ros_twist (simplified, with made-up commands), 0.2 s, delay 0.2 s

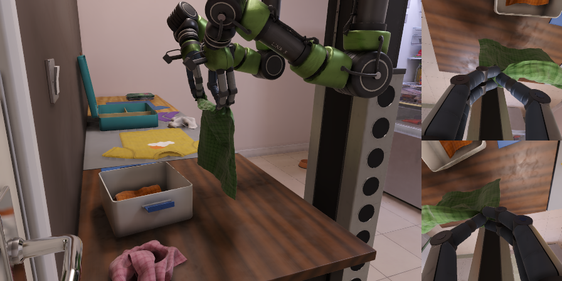R 366 -106 301, -15 7 -99, -13 -99 -5, 0, tips 0 -17 142, 12 -5 143, -12 -6 142. L 363 99 300, -18 -8 -98, 14 -99 5, 0, tips 0 15 143, 12 4 143, -12 3 143. Base. Camera 627 792 425, -31 -91 -28, -95 32 1

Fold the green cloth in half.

right_twist: {linear: {x: 0.000, y: 0.000, z: 0.000}, angular: {x: 0.00, y: 0.00, z: 0.00}}
right_gripper: {position: 0.000}
right_thumb: {thumb_x: 0.000, thumb_y: 0.000, thumb_z: 0.000}
right_index: {index_x: 0.000, index_y: 0.000, index_z: 0.000}
right_middle: {middle_x: 0.000, middle_y: 0.000, middle_z: 0.000}
left_twist: {linear: {x: 0.000, y: 0.000, z: 0.000}, angular: {x: 0.00, y: 0.00, z: 0.00}}
left_gripper: {position: 0.000}
left_thumb: {thumb_x: 0.000, thumb_y: 0.000, thumb_z: 0.000}
left_index: {index_x: 0.000, index_y: 0.000, index_z: 0.000}
left_middle: {middle_x: 0.000, middle_y: 0.000, middle_z: 0.000}
cmd_vel: {linear: {x: 0.000, y: 0.000}, angular: {z: 0.00}}
